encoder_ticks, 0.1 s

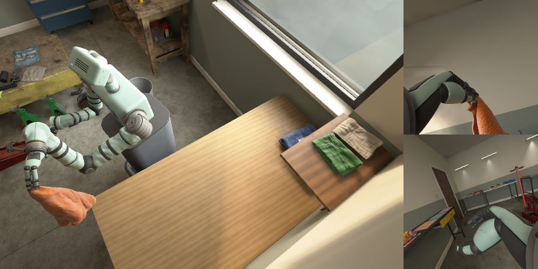R joints 13 9 -10 124 28 -62 89, 509 -100 249, 49 79 -37, 87 -49 12, 43, tips 13 12 105, 18 67 105, 3 67 105. L joints 76 4 2 106 -37 -121 77, 484 289 617, 60 62 -51, 10 -69 -72, 0, tips 13 -39 105, 18 -44 106, 2 -40 104. Torso joints 302. Base. Camera 231 814 1342, -36 -32 -88, -71 71 3
2200,2146,1931,3455,2370,1341,3059,43,13,12,105,18,67,105,3,67,105,2917,2089,2073,3259,1632,669,2922,0,13,-39,105,18,-44,106,2,-40,104,302,0,0,2048

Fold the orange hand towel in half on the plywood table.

2206,2153,1927,3452,2367,1362,3086,43,13,11,105,18,67,105,4,67,105,2952,2058,2058,3182,1594,669,2993,0,17,-69,90,16,-22,95,4,-33,100,302,0,0,2048
